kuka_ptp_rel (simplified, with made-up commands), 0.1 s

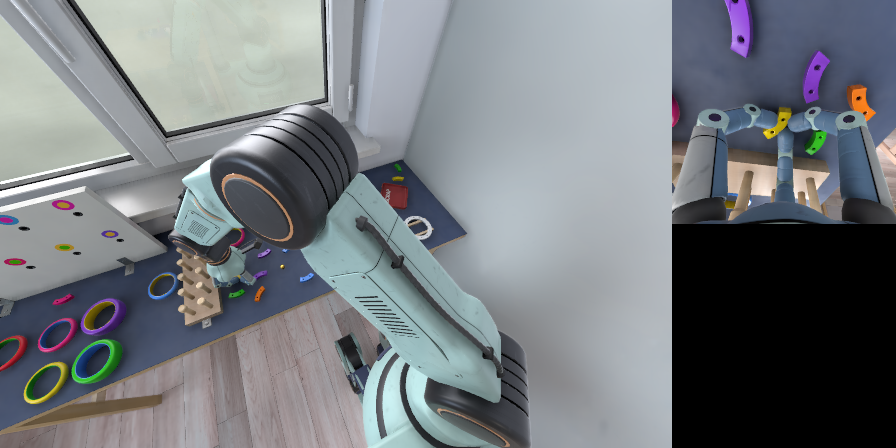R joints -41 35 96 -10 41 -114, 370 348 3, -1 0 -100, -95 30 1, 12, tips 0 -16 132, 10 8 131, -10 8 131. Torso joints 183. Base. Camera 43 182 640, 51 -22 -83, -39 -92 0

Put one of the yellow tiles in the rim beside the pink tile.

PTP_REL {A1 -0.04, A2 -0.36, A3 0.03, A4 0.06, A5 0.32, A6 -0.04}
GRIP(0.0)
